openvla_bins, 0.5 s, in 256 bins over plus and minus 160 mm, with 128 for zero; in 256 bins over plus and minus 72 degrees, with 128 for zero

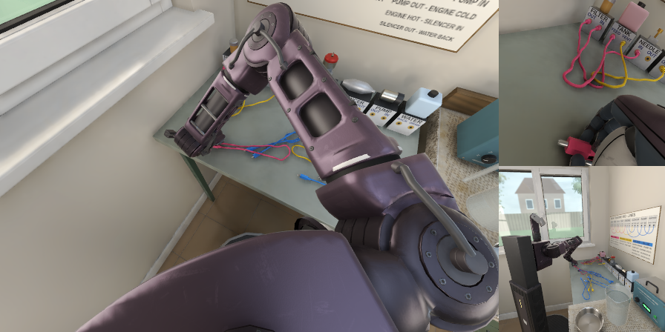R -138 -77 629, -19 37 91, 44 -80 42, 5, tips 15 26 90, 15 51 91, 5 37 62, -8 34 56, -18 33 50. Base. Head -19 62. Camera 517, 0 -47 -88

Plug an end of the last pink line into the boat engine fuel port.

128 128 128 128 128 128 0 130 144 119 131 115 119 128 128 124 128 128 124 129 128 125 128 128 128 128 128
